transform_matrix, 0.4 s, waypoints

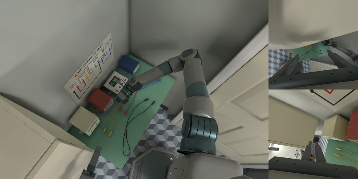R 502 -311 249, 54 79 -30, 0 -35 -94, 16. L 452 -47 480, 7 -65 -76, -21 -75 62, 128. Base. Camera 301 -71 1311, 6 -38 -92, -98 -22 3
right matrix: 0.845 -0.004 0.535 0.502 -0.503 -0.349 0.791 -0.311 0.184 -0.937 -0.297 0.249; gripper: 0.016
left matrix: 0.974 -0.215 0.065 0.452 -0.123 -0.754 -0.645 -0.047 0.188 0.621 -0.761 0.480; gripper: 0.128
base: 0.000 0.000 0.000

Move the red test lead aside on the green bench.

right matrix: 0.620 -0.217 0.754 0.513 -0.691 -0.606 0.394 -0.354 0.371 -0.765 -0.526 0.156
left matrix: 0.974 -0.215 0.065 0.452 -0.123 -0.753 -0.646 -0.047 0.188 0.621 -0.761 0.480
